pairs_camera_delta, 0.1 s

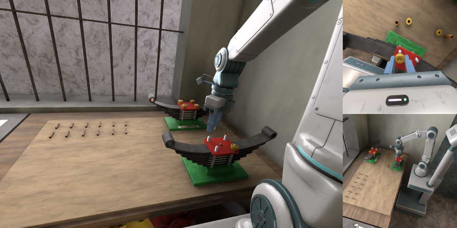R 145 47 569, -11 89 43, 68 -25 69, 25. Base. Camera 462, 11 -89 -44

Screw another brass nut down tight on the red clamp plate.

position x=-2 y=+13 z=+7 rotation rx=+0.5 ry=-0.4 rz=-0.1 grip=-7 | base forward=+0 left=+0 turn_left=+0.0
